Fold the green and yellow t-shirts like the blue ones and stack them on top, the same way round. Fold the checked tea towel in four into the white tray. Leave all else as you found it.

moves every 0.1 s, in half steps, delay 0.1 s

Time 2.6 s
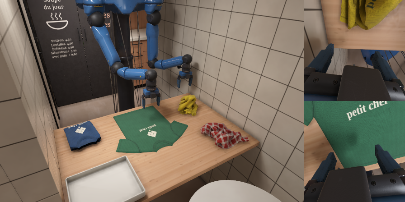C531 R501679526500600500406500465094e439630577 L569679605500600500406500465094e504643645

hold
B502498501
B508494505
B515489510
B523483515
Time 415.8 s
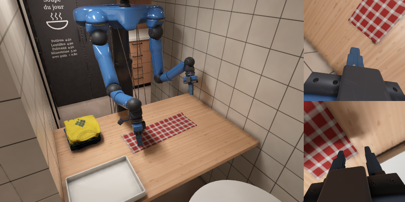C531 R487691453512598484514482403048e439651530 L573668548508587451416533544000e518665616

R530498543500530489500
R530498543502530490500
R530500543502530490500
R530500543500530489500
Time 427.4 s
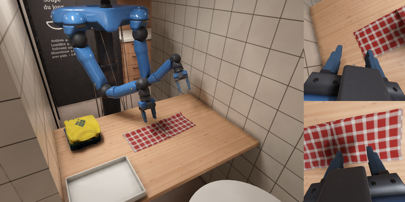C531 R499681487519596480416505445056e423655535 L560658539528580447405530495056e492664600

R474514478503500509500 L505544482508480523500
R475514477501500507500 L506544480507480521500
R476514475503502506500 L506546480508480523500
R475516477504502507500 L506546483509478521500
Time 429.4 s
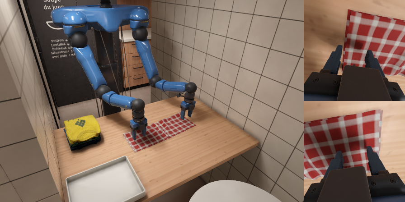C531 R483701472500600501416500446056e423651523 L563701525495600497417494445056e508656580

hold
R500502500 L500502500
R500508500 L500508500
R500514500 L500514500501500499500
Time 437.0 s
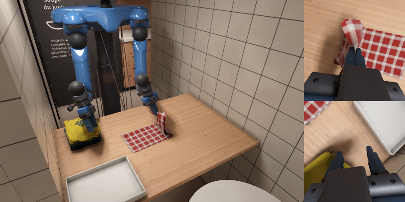C531 R424666448531591471497471404056e391661527 L506671488536592484420522444004e481656567

L444524462510500504500
L448526464511500506500
L454528469513498507500
L459530475514498506500
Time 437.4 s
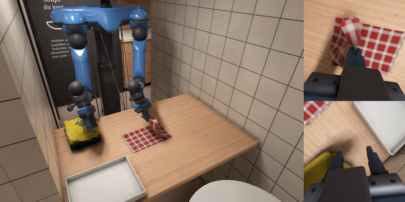C531 R424666448531591471496471404056e391661527 L495677480533594494420524445004e478651558

L461534477514500506500
L467540477513500507500
L468546478513498507500
L469552480510498507500
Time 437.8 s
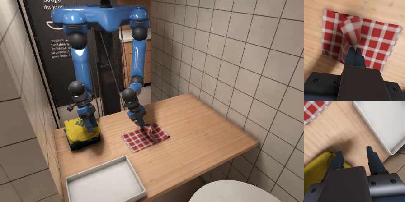C531 R424666448531591471496471404056e391661527 L487687475529596505420527447004e475646551

L471554481508500509500
L473550484507500510500
L478542485505498509500
L485532490504498504500
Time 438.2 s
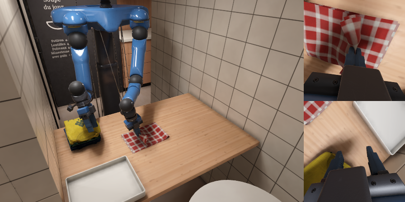C531 R424666448531591471496471404056e391661527 L481698472523597511419525448004e474641545

L492520494503500503500
L496510499
hold
hold
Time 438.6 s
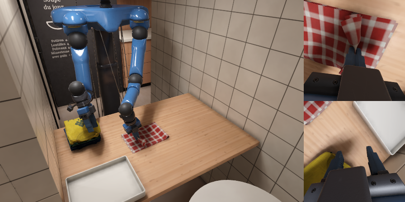C531 R424666448531591471496471404056e391661527 L480701471521597512418525448004e474639543

hold
hold
L501498501500500500536
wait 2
L500498500
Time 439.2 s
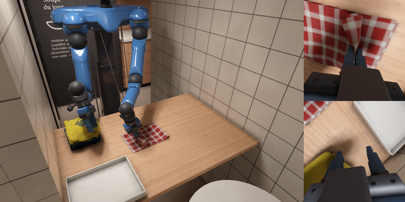C531 R424666448531591471496471404056e391661527 L480701471521597512418524448022e474639543

L497496497499500504500
L492496494497500506500
L490498493497500506500
L489500494497500506500
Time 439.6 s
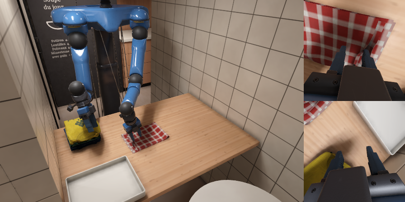C531 R424666448531591471496471404056e391661527 L479700470518598510417521448040e474639543

L493500496497500506500
L494500497
L496498499499500501500
hold
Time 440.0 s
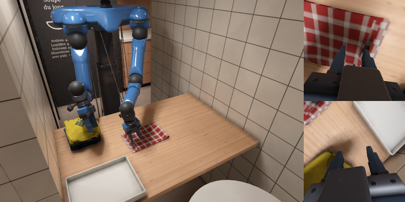C531 R424666448531591471496471404056e391661527 L477700469516598509417518447040e474639543

L501500501
hold
hold
hold
L500504500499500504500
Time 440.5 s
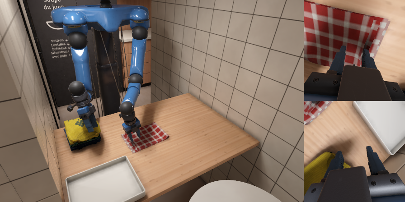C531 R424666448531591471496471404056e391661527 L478700469516598509417518447040e474639544

L500508500496500507500
L500512500494500511500
L500516500491500514500
L500518503493500513500
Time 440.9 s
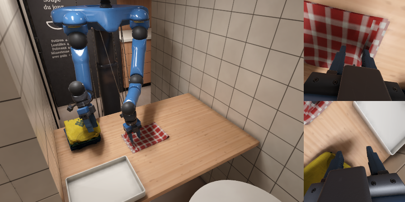C531 R424666448531591471496471404056e391661527 L477702469509599505416510447040e476642546

L500516500494500511500
L500514500
L500510500
L497508500
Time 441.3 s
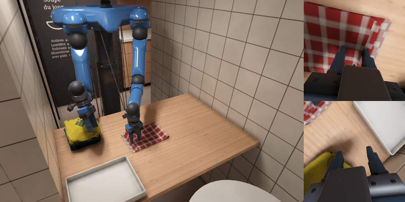C531 R424666448531591471496471404056e391661527 L478706469503600502416503446040e478643548

hold
L497502500
L496504499
L493502496
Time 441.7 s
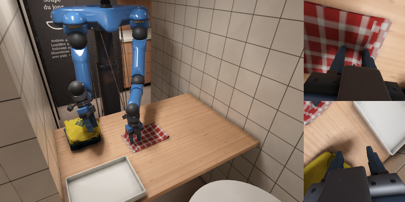C531 R424666449531591471496471404056e391661527 L477706469502600502416503446040e478643547

L489502494
L487502493
L487502493
L490502496
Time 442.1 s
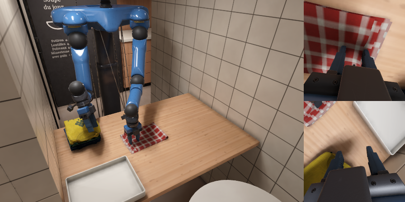C531 R424666448531591471496471404056e391661528 L475706467502600502416503446040e476642546

L494502497
hold
hold
hold
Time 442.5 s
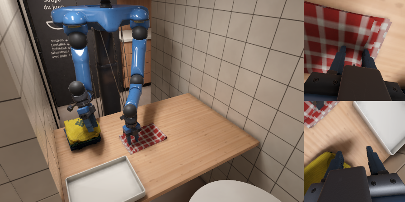C531 R424666449531591471496471404056e391661528 L474706467502600502416503446040e476641545

L500494500500502500540
L501484501497502500540
L504470504497504500540
L506462506496506501540
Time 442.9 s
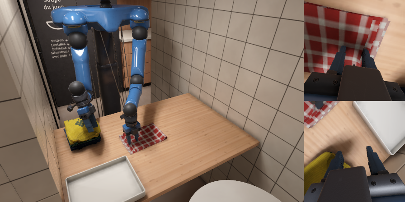C531 R424666448531591471496471404056e391661527 L474703467502600500415502448041e476643547

L506464506496506501540
L507468507497508500529
L511478509499512499500
L517488512499518499500
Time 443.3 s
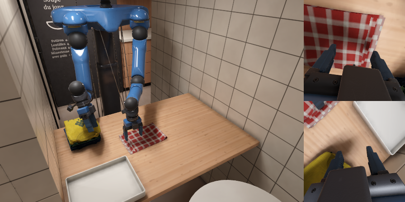C531 R424666448531591471496471404056e391661527 L476696469502600497411501454084e477645550

L521492516499524499500
L525492517500530497500
L528496520500532497500
L527496519500532497500
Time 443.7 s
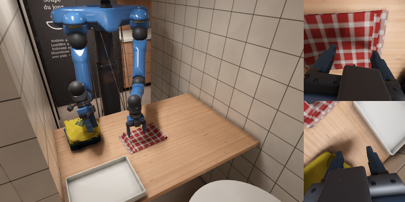C531 R424666448531591471496471404056e391661527 L481695472503600496403502474084e479648554

L527496519501532499500
L527494519501532499500
L527496519500532497500
L527498519500532497500
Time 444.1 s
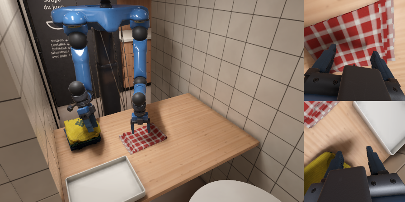C531 R424666448531591471496471404056e391661527 L487694476503600496400503499084e481651557

L527498519500532497500
L527498519500530497500
L527496519500530497500
L528496518501532499500
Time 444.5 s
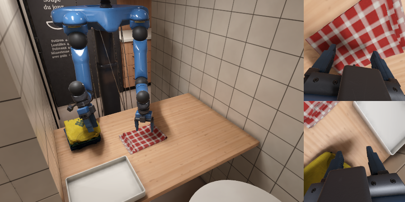C531 R424666448531591471496471404056e391661527 L493693481504600495403505523084e483653561

L528498518501532499500
L527498519500532497500
L527498519500532497500
L527498519500532497500
